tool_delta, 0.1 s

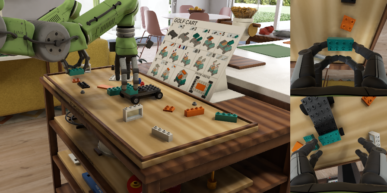R -60 306 1012, 0 100 0, 25 0 -97, 104, tips 19 -62 147, 18 58 147, -18 56 147, -18 -56 147. L -301 349 1331, 0 100 0, -84 0 -54, 57, tips 18 40 146, 18 -33 146, -18 -5 138, -18 5 138. Base. Camera 404, 0 34 94, 100 -1 0

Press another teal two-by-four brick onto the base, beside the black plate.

R498524490500500552495t500505500i500499500m500501500r500499500 L530490471500500510485t500462488i500549477m500517492r500483492 B500500500
